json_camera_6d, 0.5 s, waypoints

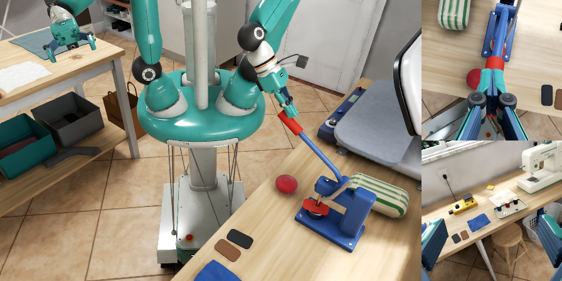R -368 -234 837, 42 70 -58, -90 37 -21, 96. L 226 -80 875, 52 80 28, -50 56 -66, 0. Camera 858, 0 -77 -64
{"right": {"position": [-0.368, -0.234, 0.837], "rotation": [-0.065, -0.610, -0.789, -0.904, 0.371, -0.212], "gripper": 0.096}, "left": {"position": [0.226, -0.080, 0.875], "rotation": [0.690, -0.204, -0.695, -0.501, 0.558, -0.661], "gripper": 0.000}}

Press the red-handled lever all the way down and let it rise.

{"right": {"position": [-0.368, -0.234, 0.837], "rotation": [-0.066, -0.610, -0.790, -0.904, 0.371, -0.211], "gripper": 0.096}, "left": {"position": [0.298, -0.101, 0.783], "rotation": [0.645, -0.272, -0.714, -0.500, 0.557, -0.663], "gripper": 0.000}}
